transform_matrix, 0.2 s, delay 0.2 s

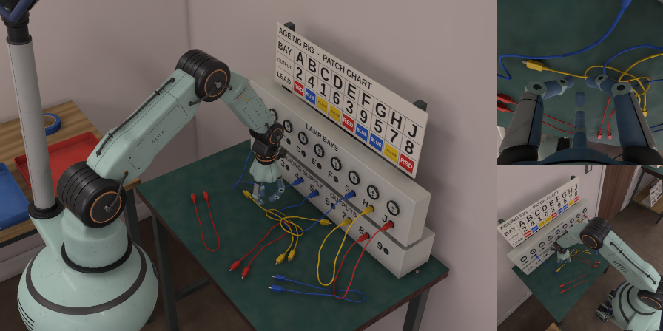R 536 84 813, 0 0 -100, -19 -98 0, 22, tips 0 -19 147, 16 10 147, -16 9 147. Base. Camera -317 -1074 2090, 44 64 -63, 82 -57 0
matrix: 0.982 -0.189 -0.002 0.536 -0.189 -0.982 0.003 0.084 -0.002 -0.002 -1.000 0.813; gripper: 0.022; thumb: 0.000 -0.019 0.147; index: 0.016 0.010 0.147; middle: -0.016 0.009 0.147
base: 0.000 0.000 0.000

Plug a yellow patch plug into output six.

matrix: 0.953 -0.304 -0.001 0.533 -0.304 -0.953 0.003 0.083 -0.002 -0.002 -1.000 0.785; gripper: 0.023; thumb: 0.000 -0.020 0.147; index: 0.016 0.009 0.147; middle: -0.016 0.010 0.147
